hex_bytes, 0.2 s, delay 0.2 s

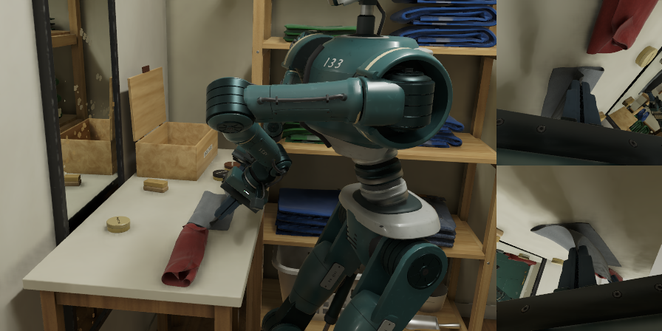R -32 502 1401, -54 67 -50, 84 38 -39, 2. L -57 498 1186, -62 75 24, -78 -62 -5, 2. Base. Camera 542, 1 30 95, 100 -2 0

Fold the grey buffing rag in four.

81F83180782C81A812FFF8047BF80A7BA81580AFF2800800800
